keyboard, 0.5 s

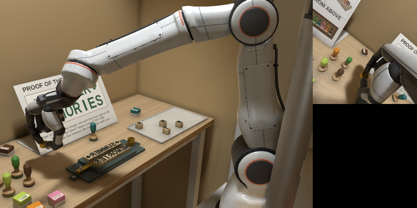R -300 482 834, -3 100 0, -82 -2 57, 8, tips 25 46 154, 25 86 156, 9 64 89, -14 60 79, -31 60 72. Base. Camera 571, 2 37 93, 100 -5 0

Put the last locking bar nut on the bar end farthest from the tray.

> d92 f43 s1 e3 x8
